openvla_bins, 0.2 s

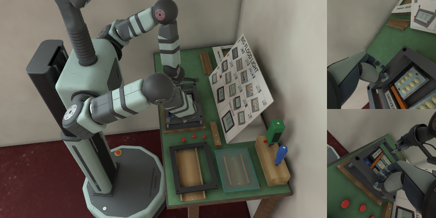R 94 41 1273, 8 63 77, -8 -77 64, 14, tips 14 25 104, 18 52 105, 4 52 105, -10 52 103. L 76 -113 1401, 8 63 77, 8 77 -64, 6, tips 13 -27 104, 13 -52 105, 5 -38 53, -8 -36 47. Base. Camera 1869, -8 -63 -77

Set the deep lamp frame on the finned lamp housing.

128 128 129 128 128 128 0 128 128 128 128 128 128 128 128 128 128 128 128 128 128 129 128 128 128 0 128 128 128 128 128 128 128 128 128 128 128 128 128 128 128
